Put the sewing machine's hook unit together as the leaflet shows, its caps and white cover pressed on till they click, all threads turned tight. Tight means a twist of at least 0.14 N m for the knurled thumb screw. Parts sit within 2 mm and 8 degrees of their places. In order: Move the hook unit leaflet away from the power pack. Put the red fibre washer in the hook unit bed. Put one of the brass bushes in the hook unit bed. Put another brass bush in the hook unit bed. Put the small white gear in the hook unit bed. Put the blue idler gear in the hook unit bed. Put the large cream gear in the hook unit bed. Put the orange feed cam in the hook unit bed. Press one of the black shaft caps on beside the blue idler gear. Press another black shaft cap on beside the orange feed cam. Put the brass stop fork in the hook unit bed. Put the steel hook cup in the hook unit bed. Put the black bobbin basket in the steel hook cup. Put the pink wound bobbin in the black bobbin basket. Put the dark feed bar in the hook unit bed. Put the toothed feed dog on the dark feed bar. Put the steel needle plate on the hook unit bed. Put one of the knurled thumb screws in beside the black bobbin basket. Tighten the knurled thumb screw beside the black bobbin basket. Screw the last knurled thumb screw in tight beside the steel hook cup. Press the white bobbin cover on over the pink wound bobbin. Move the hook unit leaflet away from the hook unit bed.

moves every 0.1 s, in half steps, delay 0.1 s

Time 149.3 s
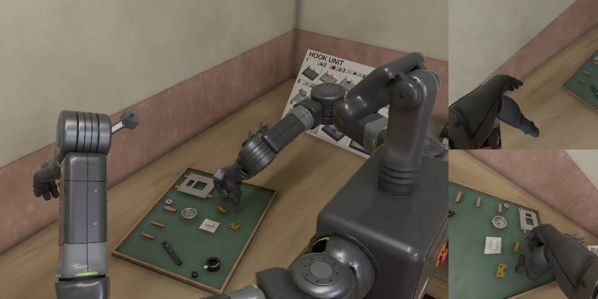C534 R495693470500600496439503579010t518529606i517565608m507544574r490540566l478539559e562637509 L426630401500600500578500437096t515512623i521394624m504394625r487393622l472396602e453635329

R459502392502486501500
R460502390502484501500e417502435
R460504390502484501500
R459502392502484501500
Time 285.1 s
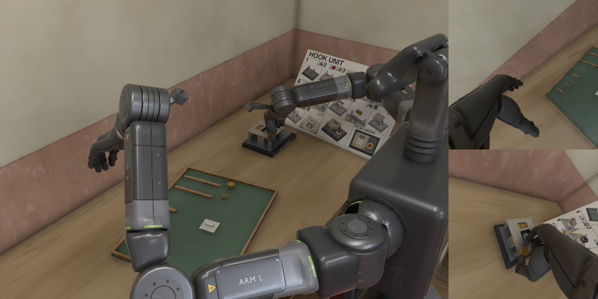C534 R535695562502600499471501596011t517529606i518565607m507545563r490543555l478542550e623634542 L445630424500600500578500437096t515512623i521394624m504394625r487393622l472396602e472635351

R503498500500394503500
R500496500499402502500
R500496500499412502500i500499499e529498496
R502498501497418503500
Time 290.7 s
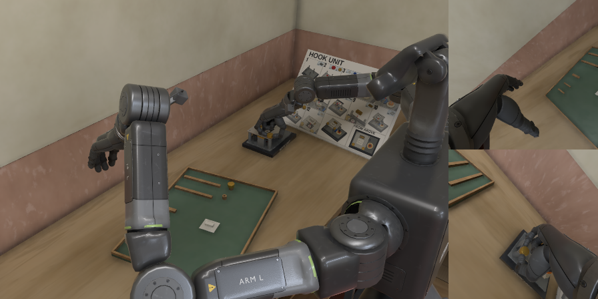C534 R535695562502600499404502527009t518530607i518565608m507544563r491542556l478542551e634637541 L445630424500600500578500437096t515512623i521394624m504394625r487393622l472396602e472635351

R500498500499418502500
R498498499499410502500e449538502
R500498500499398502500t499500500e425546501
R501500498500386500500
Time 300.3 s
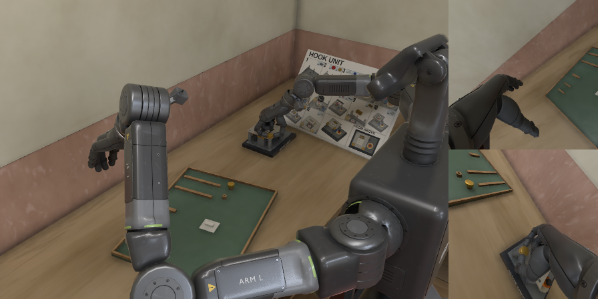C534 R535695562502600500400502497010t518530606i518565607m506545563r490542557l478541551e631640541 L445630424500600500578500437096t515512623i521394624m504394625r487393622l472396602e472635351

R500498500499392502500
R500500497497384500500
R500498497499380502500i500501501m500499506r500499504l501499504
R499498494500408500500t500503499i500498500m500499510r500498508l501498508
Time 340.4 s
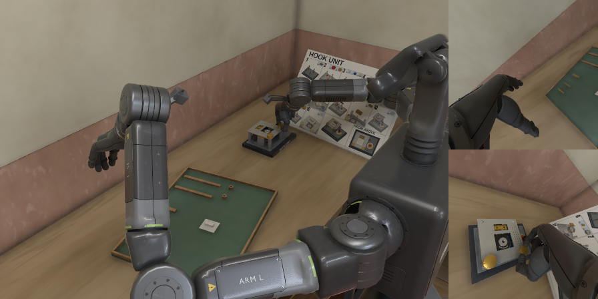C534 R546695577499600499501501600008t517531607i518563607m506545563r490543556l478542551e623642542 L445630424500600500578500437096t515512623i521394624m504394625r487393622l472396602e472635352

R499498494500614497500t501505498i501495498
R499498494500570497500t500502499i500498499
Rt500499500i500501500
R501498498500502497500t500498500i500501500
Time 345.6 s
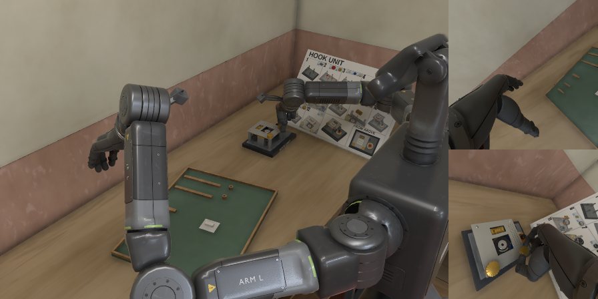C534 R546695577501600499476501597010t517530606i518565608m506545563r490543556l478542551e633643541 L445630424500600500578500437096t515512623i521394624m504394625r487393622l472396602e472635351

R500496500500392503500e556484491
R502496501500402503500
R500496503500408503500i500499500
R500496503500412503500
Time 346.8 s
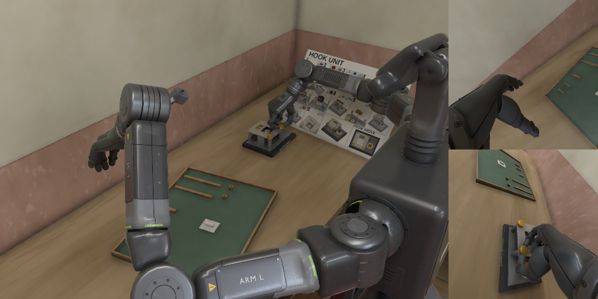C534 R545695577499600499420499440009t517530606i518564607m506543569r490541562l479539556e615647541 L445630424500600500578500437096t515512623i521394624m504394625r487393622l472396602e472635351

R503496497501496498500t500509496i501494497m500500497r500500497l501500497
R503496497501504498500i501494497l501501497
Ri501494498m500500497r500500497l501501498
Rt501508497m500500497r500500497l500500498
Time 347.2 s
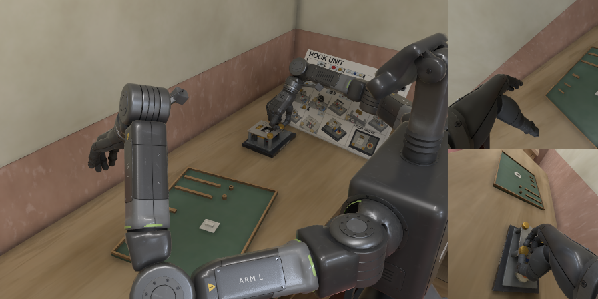C534 R545695577500600500423499437007t517531606i518563607m506543569r490540561l479540555e615647541 L445630424500600500578500437096t515512623i521394624m504394625r487393622l472396602e472635351

Rm500500497l500500498
Rm500500497r500501497l500500498
hold
R501498498500524500500
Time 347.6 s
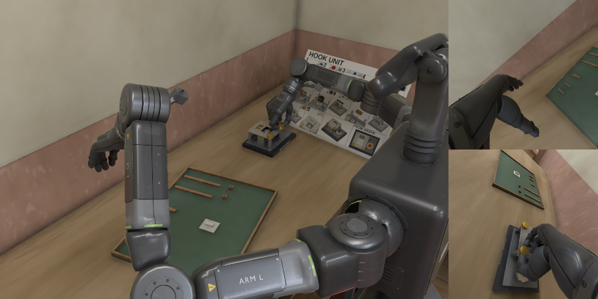C534 R545695577500600500422500437007t517531607i518563607m506543565r490541557l479540552e615647541 L445630424500600500578500437096t515512623i521394624m504394625r487393622l472396602e472635351

R503498500500566500500m500501498r499501499l500501499
R504496498500598500500e612498498
R505496497502604501500
R503496497502600501500
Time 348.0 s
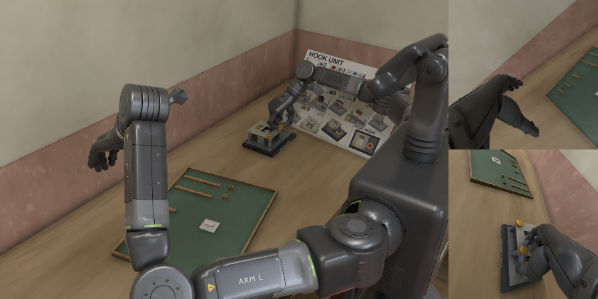C534 R546695577501600500403501477008t517531606i518563607m506544563r490542556l478541551e632647540 L445630424500600500578500437096t515512623i521394624m504394625r487393622l472396602e472635351

R503498497500594500500
R501498496499590502500
R501498496500588500500
R501498496500592500500
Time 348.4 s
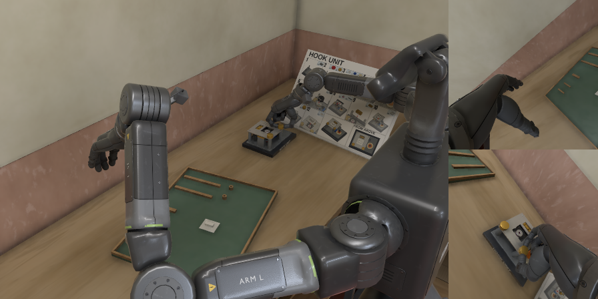C534 R546695577500600499408500538008t517531606i518563607m506544563r490542556l478541551e641644539 L445630424500600500578500437096t515512623i521394624m504394625r487393622l472396602e472635352

R501498496501596498500
R501498496501604498500
R501498496501614498500
R501498496501622498500
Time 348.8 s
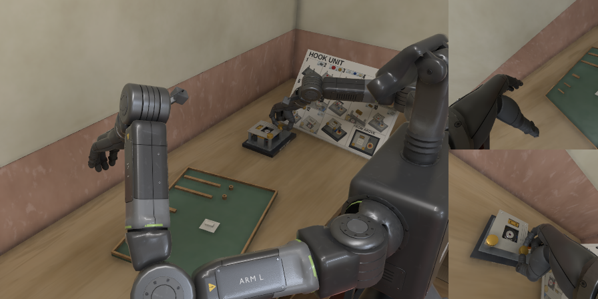C534 R546695577500600499450501587007t517531606i518564607m506544563r490542556l478541551e635646540 L445630424500600500578500437096t515512623i521394624m504394625r487393622l472396602e472635352

R499498494501626498500e396512508
R498496496501626498500
R498496496500624497500
R498496496500600497500t501504499i501496499
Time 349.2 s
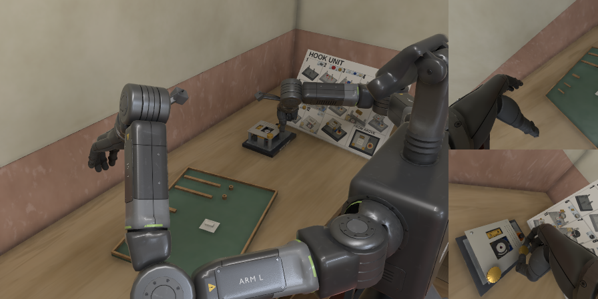C534 R546695577498600500530501595007t517531606i518563607m506544563r490542556l478541551e615649541 L445630424500600500578500437096t515512623i521394624m504394625r487393622l472396602e472635352

R500496497500554497500t501500500i500499500
R500496497500514497500t500499500i500501500
R501498498500498497500t500499500
R503498500501472498500
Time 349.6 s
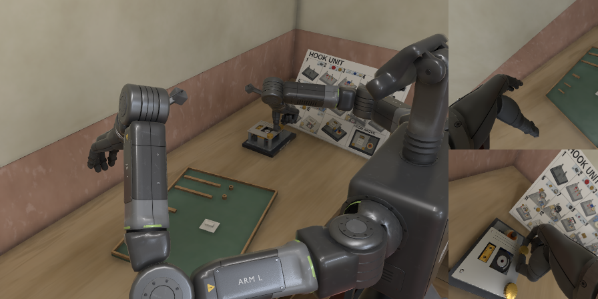C534 R546695576499600500559501580009t517530607i518565608m506544563r490542556l478541551e609650540 L445630424500600500578500437096t515512623i521394624m504394625r487393622l472396602e472635351

R503498500500428500500e565490509
R504498501500394500500
R504498501500380500500
R504498501500376500500i500499499e608480497
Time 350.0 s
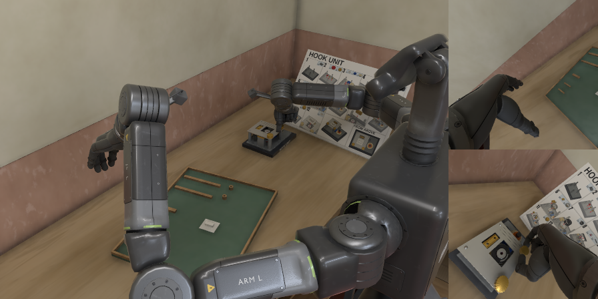C534 R546695577500600500514500599010t517530607i518565608m506544563r490542556l478541551e624648541 L445630424500600500578500437096t515512623i521394624m504394625r487393622l472396602e472635351

R503498500500376500500
R502496501500382503500
R500496500500396503500i500499500e556482491
R502496501500408503500
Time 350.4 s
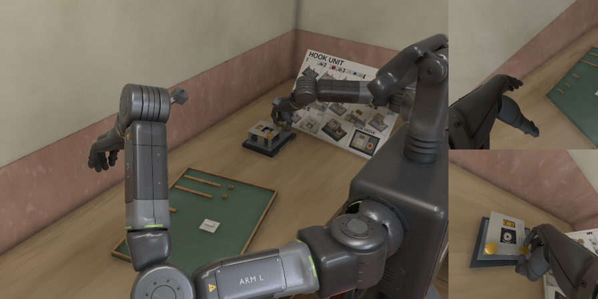C534 R546695577501600499445501584010t517530607i518565607m506544563r490542556l478541551e637645540 L445630424500600500578500437096t515512623i521394624m504394625r487393622l472396602e472635351

R500496503500412503500
R500496503500412503500
R500496503499410502500i500499500
R500498500499408502500
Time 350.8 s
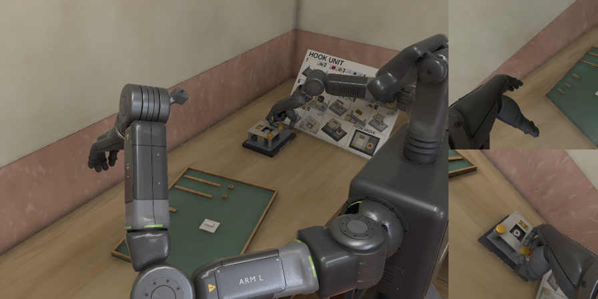C534 R546695577500600500405500530010t517530607i518565607m506544563r490542556l478541551e639644540 L445630424500600500578500437096t515512623i521394624m504394625r487393622l472396602e472635352

R498498499499404502500
R498498499502398501500t500500499
R498498499502390501500
R497496497502402501500t501502499i500498499m500499511r500498509l501498508e381496504
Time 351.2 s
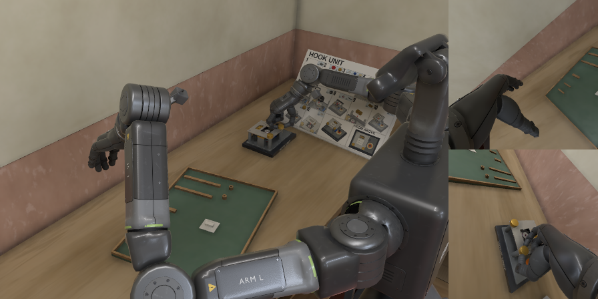C534 R546695577500600500406500466010t517529606i518565608m506544563r490542556l478541551e624648541 L445630424500600500578500437096t515512623i521394624m504394625r487393622l472396602e472635352

R498496496500440500500t501505498i501495498m500499509r500499507l501499506
R503496497501480498500t501508497i501493497m500500503r500500502l500500502
R504496498501500498500t500509497m500500497l500500498
R503496500501520498500i501494498r500500497l501500498
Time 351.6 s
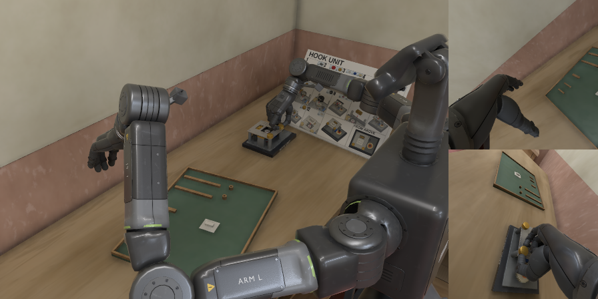C534 R545695577499600500423499436008t518530606i518563607m507544570r490541562l479540556e615647541 L445630424500600500578500437096t515512623i521394624m504394625r487393622l472396602e472635351

R503496500501560498500m500500497r500501497l501501498
R503498500500594500500m500500497l501501498e611496497
R504498498500606500500m500500497r500501497l500500498
R504498498499600502500m500501498l500500498
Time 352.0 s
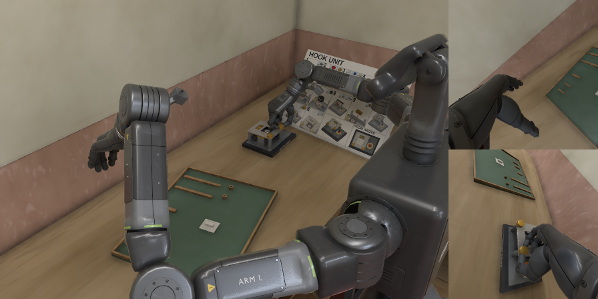C534 R546695577500600500404500473007t517531607i518563607m507543566r490542559l479540553e631646541 L445630424500600500578500437096t515512623i521394624m504394625r487393622l472396602e472635351

R503498497502594501500
R501498496502588501500i501493497m500501498r500501498l500501499
R501498496500588500500
R501498496500590500500
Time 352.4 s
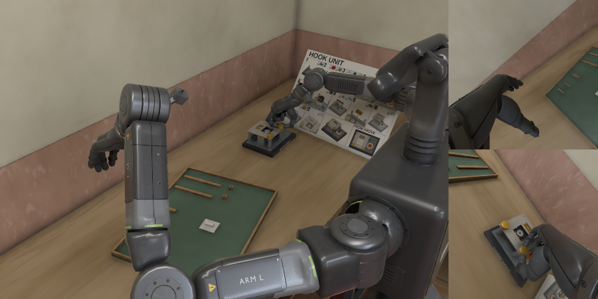C534 R546695577500600500406500535008t516531606i518563608m507545563r490542556l478541551e641644539 L445630424500600500578500437096t515512623i521394624m504394625r487393622l472396602e472635351

R501498496500594500500
R501498496501600498500
R501498496501610498500
R501498496501618498500
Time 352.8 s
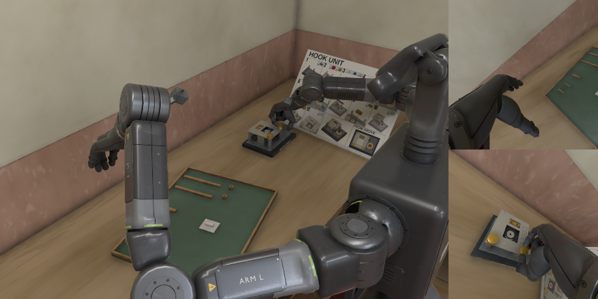C534 R546695577500600499446501584008t516531606i518563608m507545563r490543556l478541551e636645540 L445630424500600500578500437096t515512623i521394624m504394625r487393622l472396602e472635352

R499498494501624498500e403514509
R499498494501624498500
R498498496500626497500
R499498494500610497500t502505498i501495498
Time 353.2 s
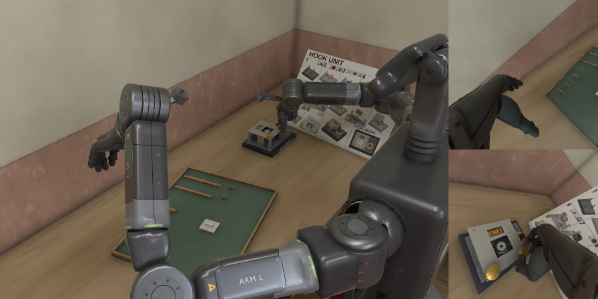C534 R546695577499600500524500597008t516531606i518563608m507545563r490543556l478541551e617648541 L445630424500600500578500437096t515512623i521394624m504394625r487393622l472396602e472635352

R501498496500568497500t500501500i500499500
Rt500499500i500501500
R501498498498500499500i500501500
R501498498498482499500t500499500e513490503
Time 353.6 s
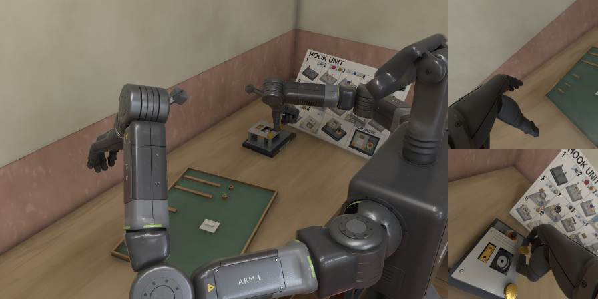C534 R546695576499600500560500580009t516530607i518564608m507545563r490543556l478541551e609649540 L445630424500600500578500437096t515512623i521394624m504394625r487393622l472396602e472635351

R503498500500442500500
R503498500500404500500
R504498501500380500500
R503496500500376500500e609482499
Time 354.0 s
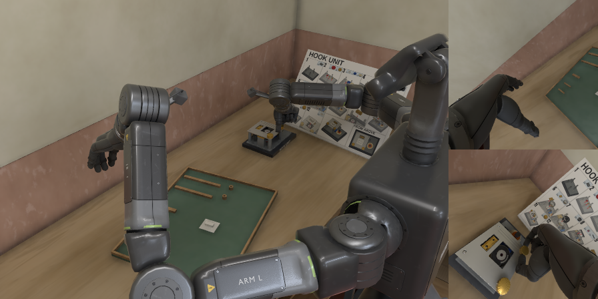C534 R546695576500600499520501598010t516529607i518566608m507545563r490543556l478541551e623647541 L445630424500600500578500437096t515512623i521394624m504394625r487393622l472396602e472635351

R503496500502376501500
R502496501502378501500i500499499
R502498501500390503500i500498499e562482491
R499496502499402502500
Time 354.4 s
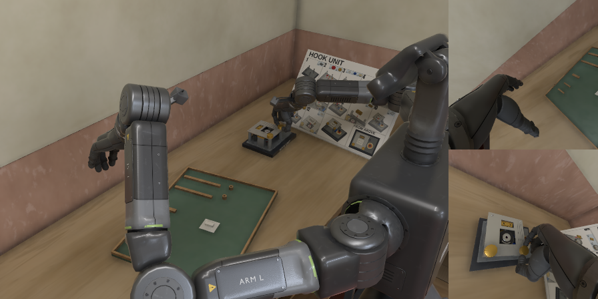C534 R546695577501600500442501581010t516529607i517565608m507545563r490543556l478541551e639644540 L445630424500600500578500437096t515512623i521394624m504394625r487393622l472396602e472635351

R499496502500408503500
R499496502500412503500
R502496501500416503500
R502496501499412502500
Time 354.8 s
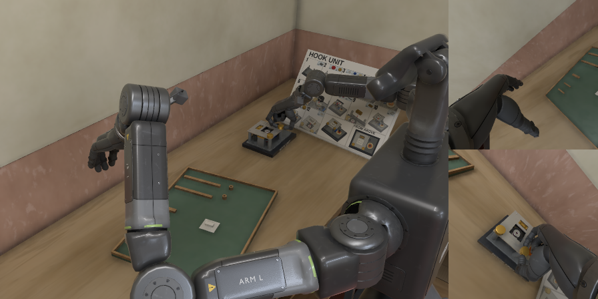C534 R546695577501600500406501533010t516529607i518564607m507545563r490543556l478541551e640643540 L445630424500600500578500437096t515512623i521394624m504394625r487393622l472396602e472635352

R500496500500408500500
R498498499502404501500
R498498499502396501500
R498498499500394500500t501501499m500499511r500498510l501498508
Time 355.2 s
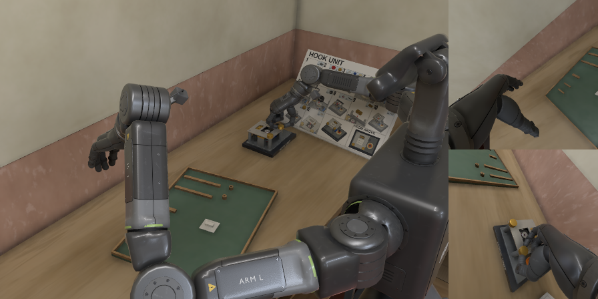C534 R546695577500600500404500473010t516529607i518564607m507545563r490543556l478541551e627647541 L445630424500600500578500437096t515512623i521394624m504394625r487393622l472396602e472635352

R498496496500424500500t502504498i501497499r500498509l501498507
Rt502507497i501494498m500500505r500499504l500499503
R503496497500496500500t501509497i501493498m500500497r500500497l500500498
R504496498500504500500m500500497r500500497
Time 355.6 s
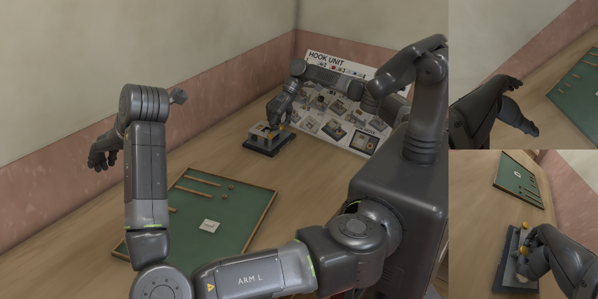C534 R545695577500600500424499435008t518530606i518563607m507544571r490541563l479539557e615647541 L445630424500600500578500437096t515512623i521394624m504394625r487393622l472396602e472635351

Rm500500497r500500497l501501498
Ri501493497m500500497r500500497l501501498
R501498498501502498500m500500497l501501498
Rm500500497r500501497l500500498
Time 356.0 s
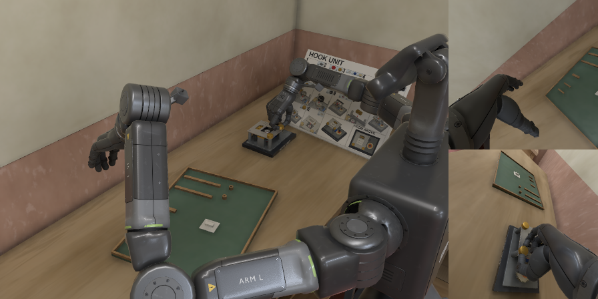C534 R545695577499600499423499437007t517531607i518563608m507544567r490541559l479540554e615647541 L445630424500600500578500437096t515512623i521394624m504394625r487393622l472396602e472635351

hold
R501498498502520501500m500501498l500501498
R503498500501562498500
R504498498500594500500m500501498r499501499l500501499e609494499
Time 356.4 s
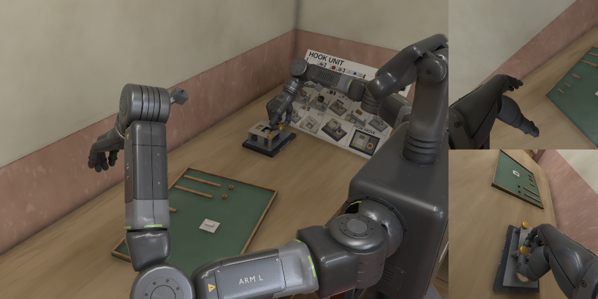C534 R545695577500600500417500444008t517530607i518562607m507544564r490541557l479541552e621648541 L445630424500600500578500437096t515512623i521394624m504394625r487393622l472396602e472635351

R504498498500604500500
R504498498500600503500
R503498497502594501500
R503498497502588501500
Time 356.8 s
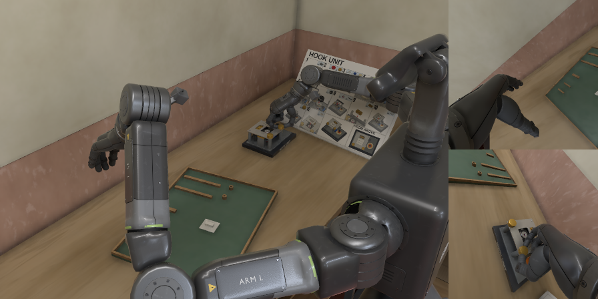C534 R546695577500600500400500507008t517531607i518563607m507545562r490542556l478541551e638645540 L445630424500600500578500437096t515512623i521394624m504394625r487393622l472396602e472635351

R502498494500586500500
R502498494500590500500
R502498494500596500500
R501498496500602500500
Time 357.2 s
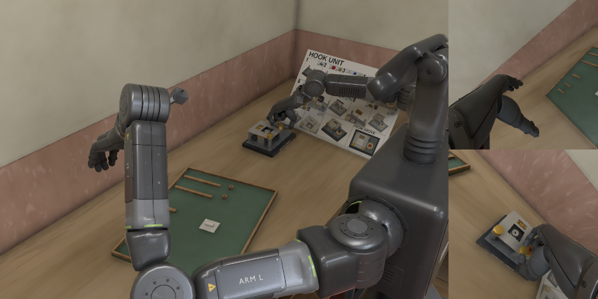C534 R546695577500600499422500562008t517531606i518563608m507545562r490542556l478541551e640643539 L445630424500600500578500437096t515512623i521394624m504394625r487393622l472396602e472635352

R501498496500612500500
R499498494501618498500
R499498494501624498500
R499498494501626498500e387514503
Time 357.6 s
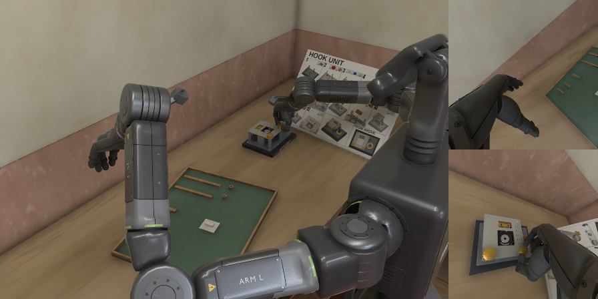C534 R546695577499600499485500599008t517531606i518563607m507545562r490542556l478541551e627647541 L445630424500600500578500437096t515512623i521394624m504394625r487393622l472396602e472635352

R498498496500626497500
R498498496500606497500t501505498i501495498
R498496496500562497500t500501500i500499500
R500498497500520497500t500499500i500501500
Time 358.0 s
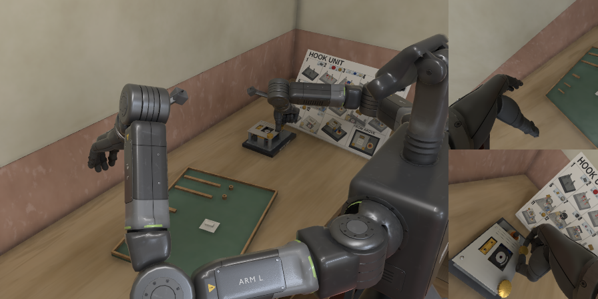C534 R546695577499600500557500582008t517531607i518563608m507545562r490542556l478541551e609649540 L445630424500600500578500437096t515512623i521394624m504394625r487393622l472396602e472635352

R503498497498498499500t500498500i500501500
R503498497500478500500
R503498500500438500500e558488508
R503498500500400500500
